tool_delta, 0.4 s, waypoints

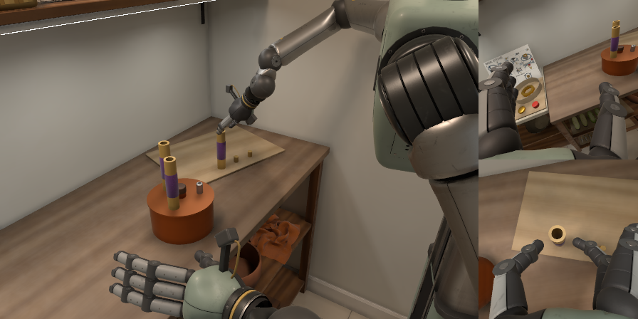R -42 543 1212, -49 78 39, 62 0 78, 45, tips 0 -32 145, 23 98 133, 0 30 147, -23 100 132. L -107 415 421, -74 16 66, 66 39 64, 126, tips 0 76 145, 23 -74 147, 0 -74 147, -23 -74 147. Base. Camera 722, 0 48 88, 100 -1 0

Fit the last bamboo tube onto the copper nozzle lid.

R495499528500500501499t500501500i500504496m500499500r500503497 L500500500 B500500500
